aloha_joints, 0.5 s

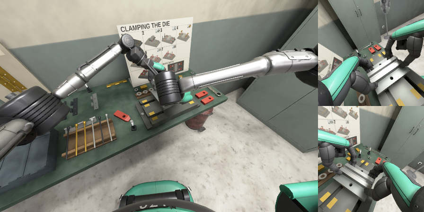R joints 110 35 -106 128 -124 103 -26, 454 -96 96, 31 15 -94, 56 -83 5, 32, tips 15 22 124, 23 70 126, 5 68 125, -10 43 56, -22 42 51. L joints 79 15 -61 64 99 -76 -29, 547 -53 94, -29 -14 -95, -25 96 -6, 32, tips 16 -22 125, 23 -70 126, 6 -68 125, -10 -42 56, -22 -42 51. Torso joints 229. Base. Camera 146 -8 426, 64 -7 -76, -9 -100 1
[1.380, 0.261, -1.069, 1.111, 1.723, -1.324, -0.511, 0.33, 0.016, -0.022, 0.125, 0.023, -0.070, 0.126, 0.006, -0.068, 0.125, -0.010, -0.042, 0.056, -0.022, -0.042, 0.051, 1.920, 0.613, -1.846, 2.239, -2.159, 1.801, -0.454, 0.33, 0.015, 0.022, 0.124, 0.023, 0.070, 0.126, 0.005, 0.068, 0.125, -0.010, 0.043, 0.056, -0.022, 0.042, 0.051, 0.229, 0.000, 0.000, 0.000]

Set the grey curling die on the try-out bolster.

[1.375, 0.220, -1.081, 1.088, 1.717, -1.318, -0.520, 0.18, 0.020, -0.064, 0.107, 0.021, -0.047, 0.118, 0.005, -0.046, 0.115, -0.010, -0.042, 0.056, -0.022, -0.042, 0.051, 1.917, 0.656, -1.868, 2.280, -2.175, 1.804, -0.434, 0.18, 0.019, 0.064, 0.106, 0.021, 0.045, 0.118, 0.005, 0.049, 0.117, -0.010, 0.043, 0.056, -0.021, 0.041, 0.052, 0.230, 0.000, 0.000, 0.000]
